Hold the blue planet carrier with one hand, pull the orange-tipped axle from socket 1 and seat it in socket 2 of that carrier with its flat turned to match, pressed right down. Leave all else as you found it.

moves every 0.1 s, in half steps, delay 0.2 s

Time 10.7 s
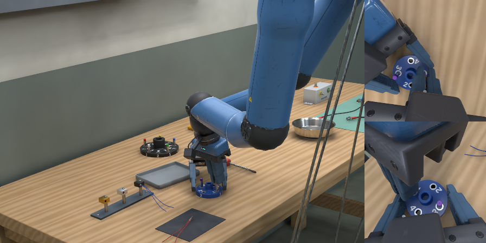C516 R516661638500563423400500501074e574582647 L523654637519597517567500426007e543590554

L500492500500494500500
L498498500500488500500
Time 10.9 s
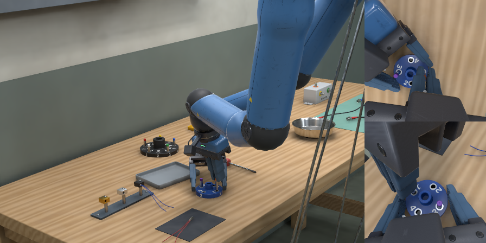C516 R516661638500563423400500501074e574582647 L523652637519597517567500426007e543591554

L494498499500470500500
L493498496500450500500
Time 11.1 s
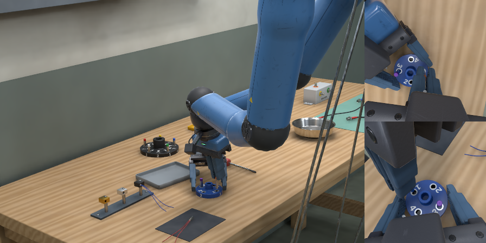C516 R516661638500563423400500501074e574582647 L523652637519597518569500428007e543591553

L489500494500438500500
L485500495500434500500
